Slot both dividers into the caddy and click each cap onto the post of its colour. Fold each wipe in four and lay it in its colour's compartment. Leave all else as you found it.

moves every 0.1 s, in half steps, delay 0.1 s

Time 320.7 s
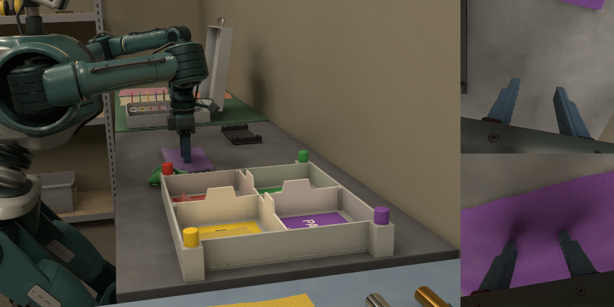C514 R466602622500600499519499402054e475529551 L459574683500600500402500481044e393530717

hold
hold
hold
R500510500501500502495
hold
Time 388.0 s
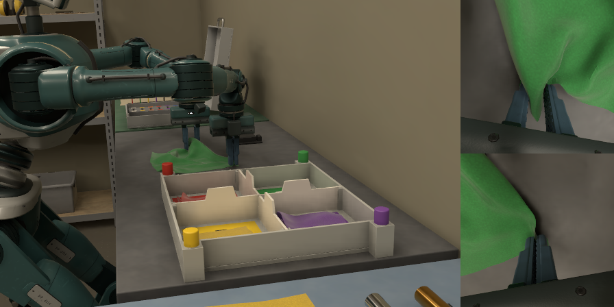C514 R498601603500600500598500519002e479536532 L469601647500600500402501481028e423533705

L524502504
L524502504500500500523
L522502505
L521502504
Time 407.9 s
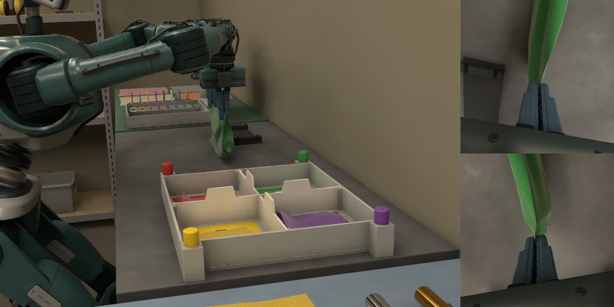C514 R494570604500600500598500519003e477520532 L484569651500600500402500481002e427520700

R500498500
hold
hold
hold
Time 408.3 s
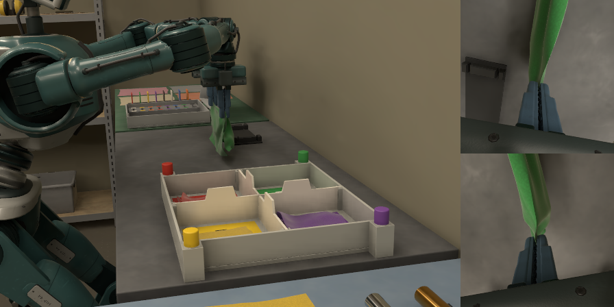C514 R494570604500600500598500519003e477519532 L485568651500600500402500481002e427520700

hold
hold
hold
hold
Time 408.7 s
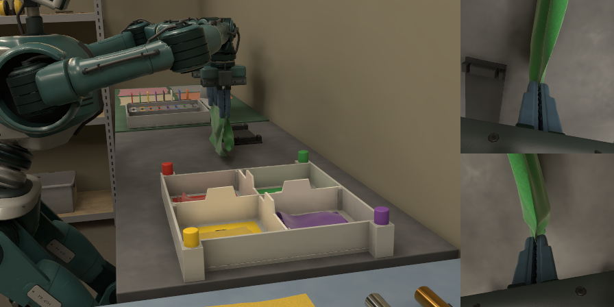C514 R494570604500600500598500519003e477519532 L485568651500600500402500481002e427520700

hold
hold
R496506500 L496508500
R490514499 L490516499
R484524496 L482524497
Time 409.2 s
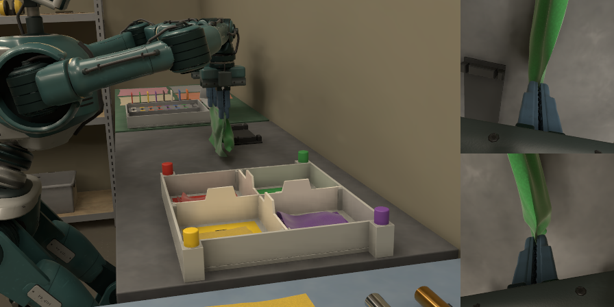C514 R492571604500600500598500519003e477520531 L484570651500600500402500481002e427521700

R478530495 L479528496
R476530496 L475530497
R474528495 L474528495
R469524495 L468524494
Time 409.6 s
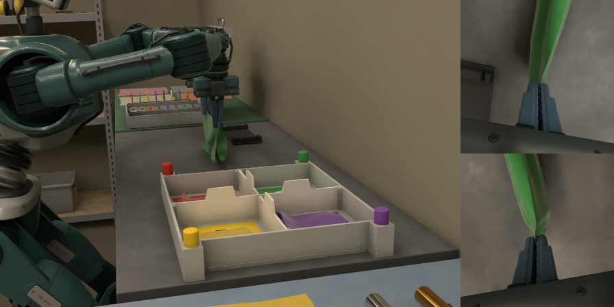C514 R487578603500600500598500519003e477523529 L478576650501600500402501481002e424523703

R468520494 L466520495
R465518493e500500488 L465518493
R465518493 L465518493
R468520494 L468522494
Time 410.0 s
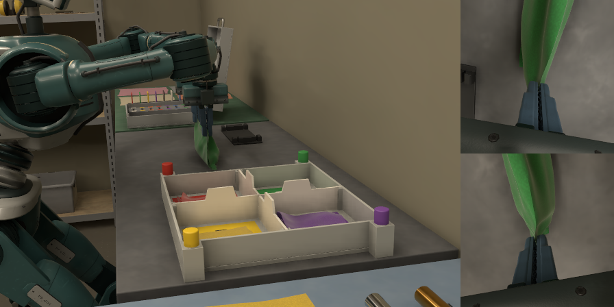C514 R480582602500600500598500519003e478524527 L471580649501600500402501481002e421525705

R469524495 L469524495e488502507
R469526495 L469524495
R470526493 L469524495
R471526494 L470526493
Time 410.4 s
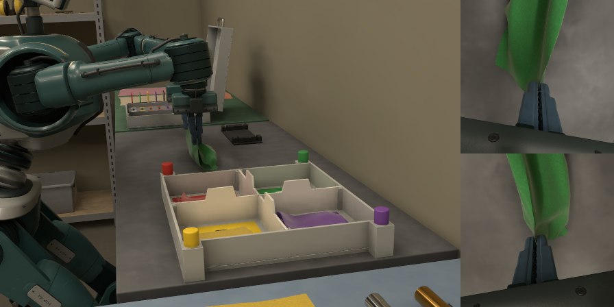C514 R473587600500600500598500519003e478526526 L464586647501600500402501481002e418527707

R471526494 L473526493
R471528494 L471528494
R471528494 L472528496
R472528496 L472528496
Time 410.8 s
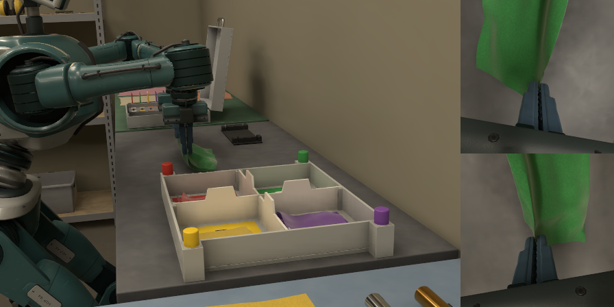C514 R467593599500600500598500519003e478529526 L458592646501600500402501481002e416529709

R474528495 L474528495
R474530495 L471530494
R474528495 L473528493
R476518496e500502507 L476520496
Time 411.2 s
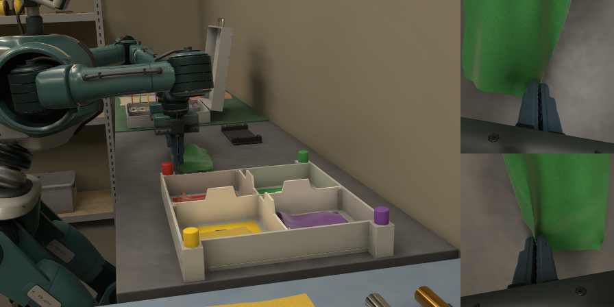C514 R461599598500600500598500519003e479532526 L452598645501600500402501481002e415532710

R481510495 L480512498
R490506499 L490508499
L497502499
hold
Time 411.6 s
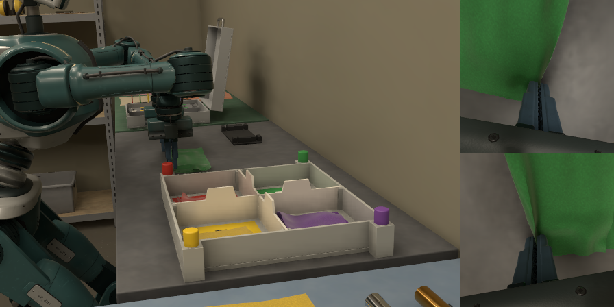C514 R459601597500600500598500519003e479532527 L450599644501600500402501481002e414533710

hold
R496500498500500500511 L497498499501500502512
R492498498500500500523 L492498498501500502524
R489498497 L489498497
R487498498500500500530 L487498498500500500532
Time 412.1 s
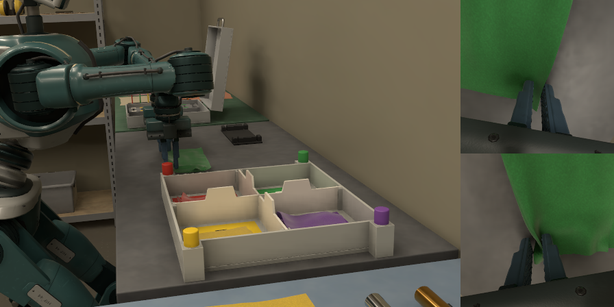C514 R457600597500600500598500519023e479532527 L448599644500600500402500481021e414533710

R485498498 L485496498
R482496497 L482496497
R482496497 L482496497
R482494497 L482494497
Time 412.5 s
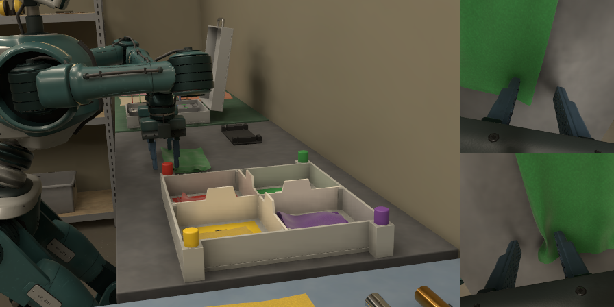C514 R453600596500600500598500519044e479531527 L444598644500600500402500481044e412532711

R481488495 L481488495
R479484496 L481484495
R487490498 L487490498
L496498500
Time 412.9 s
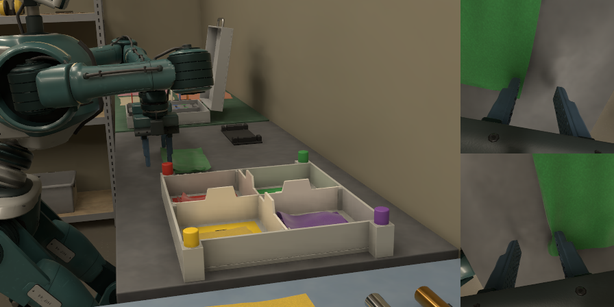C514 R450597596500600500598500519044e478530528 L441596643500600500402500481044e411532711

R499500498 L500500500
hold
R500500500
hold
R501492502 L501498502
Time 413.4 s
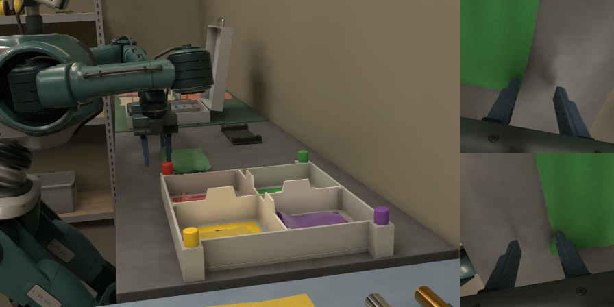C514 R450597596500600500598500519044e478530528 L441596643500600500402500481044e411532711

R501476502 L501490502
R502458503 L503480505
R504442502 L502470508
R506440506500506500500 L504466511
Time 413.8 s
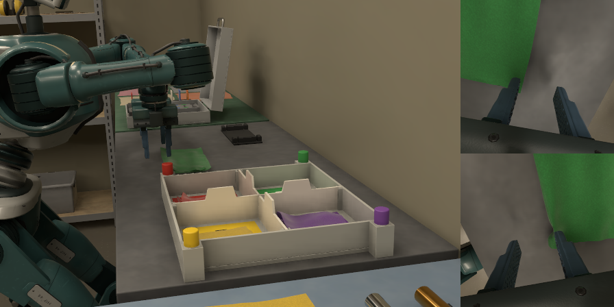C514 R450589596500600500598500519044e478526527 L441592644500600500402500481044e410530712

R506456513500518500500 L506464513
R506474517500528500500e497478514 L507468515e481482504
R508484521499534503500e497482514 L508472516
R510490520499536503503 L510476520
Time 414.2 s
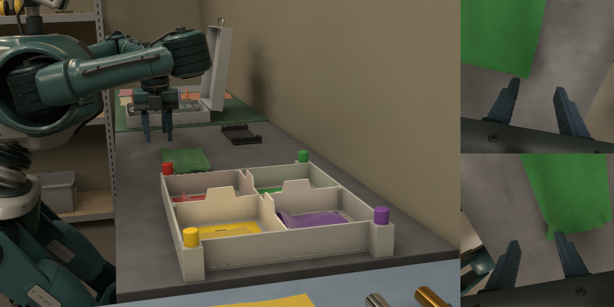C514 R452582600500600500600500500044e477521530 L443585647500600500402500481044e406527713

R508492521500536500500 L513480525
R508494521500536500500 L515486528
R508492521500538500500 L514490531
R508492521500536500500 L515492533
